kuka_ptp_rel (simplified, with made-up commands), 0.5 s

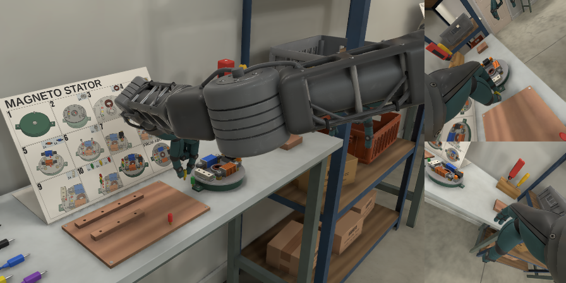R joints 82 30 -107 131 35 -89 107, 384 -30 109, 0 0 -100, 100 0 0, 86, tips 15 -4 125, 24 97 125, 6 98 125, -10 40 66. L joints 63 58 -74 69 117 -70 -84, 558 372 71, 0 0 -100, -11 99 0, 0, tips 15 -36 125, 16 -58 126, 6 -44 71, -10 -40 63. Torso joints 406. Base. Camera -139 861 529, 70 -58 -41, -63 -77 1

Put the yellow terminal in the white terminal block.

R: PTP_REL {A1 -0.09, A2 -0.16, A3 -0.03, A4 -0.17, A5 -0.09, A6 0.04, A7 0.06}
R: GRIP(86.2)
L: PTP_REL {A1 0.03, A2 -3.89, A3 -0.33, A4 3.67, A5 -3.85, A6 4.47, A7 7.94}
SET_torso({t1 0.8})
